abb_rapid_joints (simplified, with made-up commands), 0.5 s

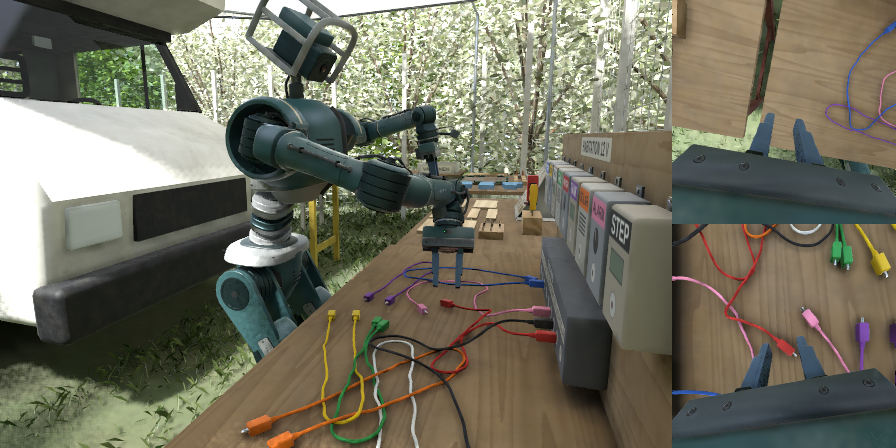R joints 73 20 -93 95 64 -110 160, 433 -136 58, 4 -49 -87, -100 -9 0, 36. L joints 62 94 -48 130 93 -90 36, 340 373 232, 20 -1 -98, -2 -100 0, 28. Torso joints 395. Base. Camera 530 -1119 368, -33 93 -18, 94 33 -2
T_ROB_R: MoveAbsJ [73.4,20.4,-93.4,95.2,63.8,-110.3,160.1], v10, fine, tool0;
T_ROB_R: g_MoveTo 35.7;
T_ROB_L: MoveAbsJ [61.8,93.8,-48.3,129.8,93.5,-89.7,35.9], v10, fine, tool0;
T_ROB_L: g_MoveTo 27.7;
Set_torso [395.2];
Set_base [0.0,0.0,0.0];

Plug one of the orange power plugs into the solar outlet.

T_ROB_R: MoveAbsJ [84.3,28.1,-101.4,107.1,76.1,-107.2,170.8], v150, fine, tool0;
T_ROB_R: g_MoveTo 27.7;
T_ROB_L: MoveAbsJ [61.8,93.8,-48.3,129.9,93.5,-89.8,35.9], v10, fine, tool0;
Set_base [0.1,0.0,0.0];
